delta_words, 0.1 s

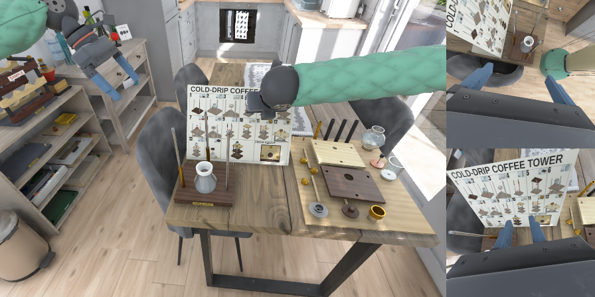R 112 358 586, -6 70 71, 100 0 8, 34. L -266 268 567, 53 85 -5, -10 0 -100, 110. Base. Camera 647, 0 66 75, 100 0 0

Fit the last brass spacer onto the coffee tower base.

R right 49 down 21 away 12 cw 2 L right 0
